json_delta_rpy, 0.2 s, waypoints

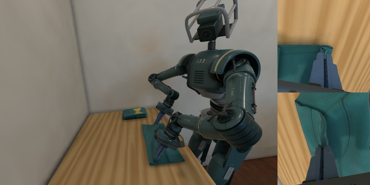R 320 -132 77, 55 1 -83, -83 0 -55, 3. L 396 183 43, 56 2 -83, 83 0 56, 3. Base. Camera 506 787 510, -7 -97 -23, -99 9 -7

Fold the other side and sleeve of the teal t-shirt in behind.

{"right": {"position": {"x": -7.6, "y": -0.1, "z": -12.1}, "rotation": {"roll": 0.0, "pitch": -1.8, "yaw": 0.0}, "grip": 0.00}, "left": {"position": {"x": -3.8, "y": -0.4, "z": -4.5}, "rotation": {"roll": 0.1, "pitch": -2.5, "yaw": 0.0}, "grip": 0.04}}
